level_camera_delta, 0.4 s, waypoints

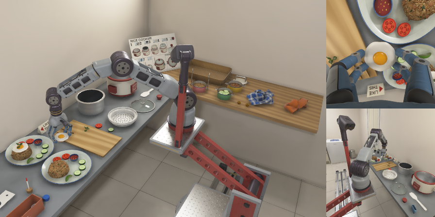R -519 1087 1355, 0 100 0, -67 0 -75, 67, tips 18 -43 147, 18 40 146, -18 37 146, -18 -39 146. Base. Camera 1183, 2 55 84, 100 -4 0

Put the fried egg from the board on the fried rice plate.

R519504379500500500484t500502499i500495500m500497500r500505499
